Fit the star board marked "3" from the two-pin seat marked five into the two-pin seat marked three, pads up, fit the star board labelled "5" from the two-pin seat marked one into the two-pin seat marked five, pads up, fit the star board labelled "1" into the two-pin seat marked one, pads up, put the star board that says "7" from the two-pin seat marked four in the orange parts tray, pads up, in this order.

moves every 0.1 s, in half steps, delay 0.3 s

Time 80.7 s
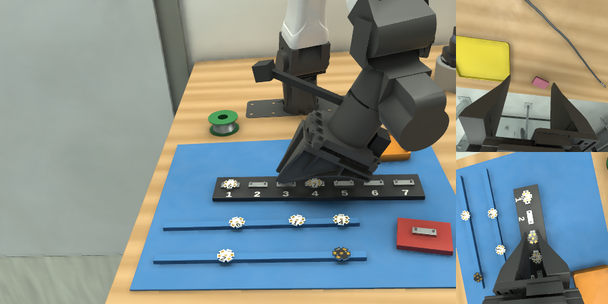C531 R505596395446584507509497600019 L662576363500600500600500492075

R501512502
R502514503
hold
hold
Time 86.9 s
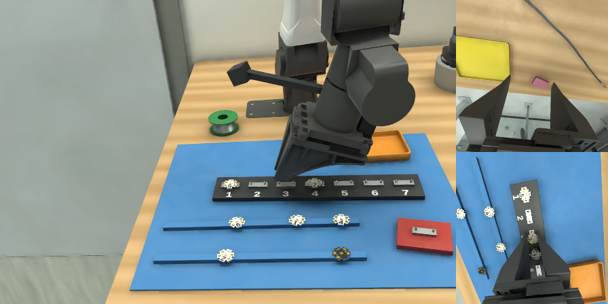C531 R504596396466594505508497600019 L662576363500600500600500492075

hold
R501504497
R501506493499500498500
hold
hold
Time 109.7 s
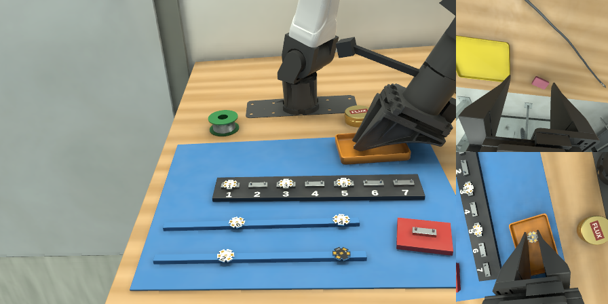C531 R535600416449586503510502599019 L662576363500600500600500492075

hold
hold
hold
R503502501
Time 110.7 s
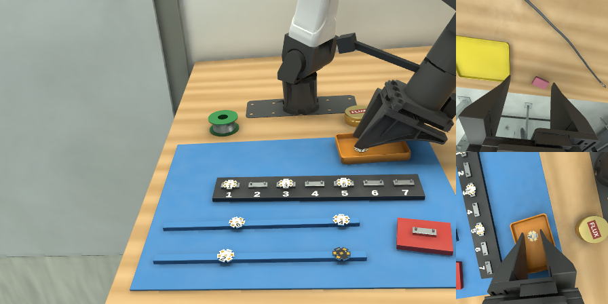C531 R536597416450586503510503599029 L662576363500600500600500492075

R497440504
hold
hold
hold
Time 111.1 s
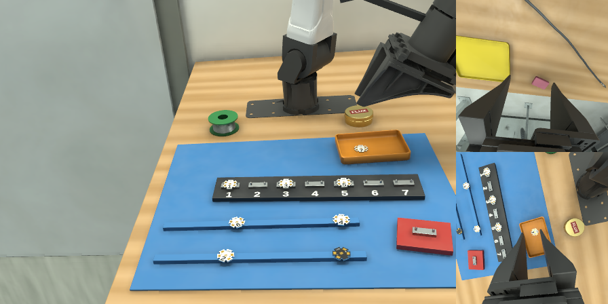C531 R536581416450586503510503599029 L662576363500600500600500492075

hold
hold
hold
hold
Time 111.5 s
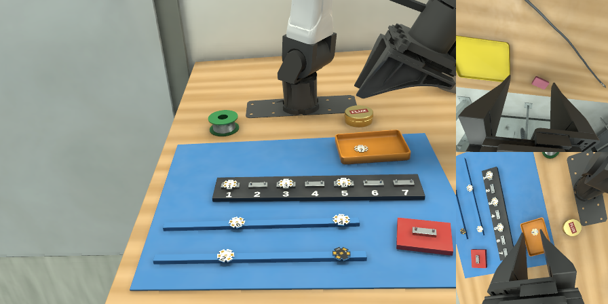C531 R536578416449586503510503599029 L662576363500600500600500492075

hold
hold
hold
hold
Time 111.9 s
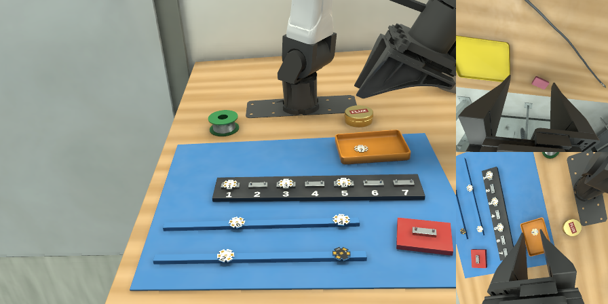C531 R536578416449586503510503599029 L662576363500600500600500492075

hold
hold
hold
hold
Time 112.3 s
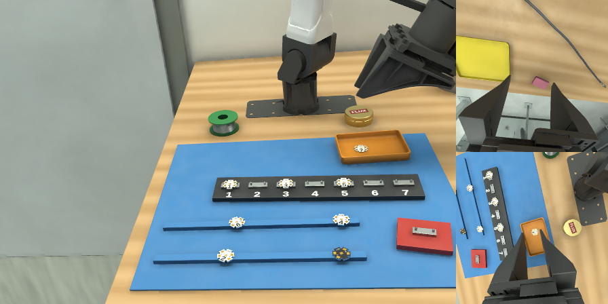C531 R536578416449586503510503599029 L662576363500600500600500492075

done
